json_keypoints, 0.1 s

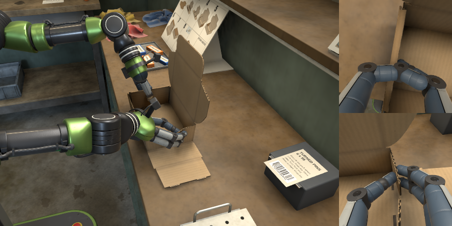R 535 -102 45, 87 -1 -49, 0 -100 1, 0, tips 0 -5 144, 12 9 147, -12 10 147. L 500 108 45, 29 6 -96, 12 -99 -3, 0, tips 0 9 145, 12 22 96, -12 -14 147. Base. Camera 343 -656 554, 23 77 -60, 96 -29 0
{"right": {"points": [430.6, -101.3, 103.9, 535.3, -92.0, 45.2, 535.3, -112.0, 45.4], "thumb": [0.0, -5.4, 144.2], "index": [11.5, 8.8, 146.6], "middle": [-11.5, 10.1, 146.9]}, "left": {"points": [465.3, 100.5, 160.0, 501.1, 97.9, 45.1, 498.8, 117.8, 45.6], "thumb": [0.0, 8.5, 144.8], "index": [11.5, 21.8, 96.2], "middle": [-11.5, -14.3, 147.1]}, "base": [0.0, 0.0, 0.000]}

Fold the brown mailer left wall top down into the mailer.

{"right": {"points": [430.8, -98.8, 102.3, 535.4, -89.3, 43.4, 535.4, -109.5, 43.6], "thumb": [0.0, 4.7, 139.8], "index": [11.5, 0.9, 143.4], "middle": [-11.5, -1.9, 141.6]}, "left": {"points": [465.6, 113.3, 161.8, 501.9, 99.0, 47.9, 499.4, 118.8, 46.4], "thumb": [0.0, -5.7, 138.0], "index": [11.5, 15.6, 106.2], "middle": [-11.5, 9.2, 135.5]}}
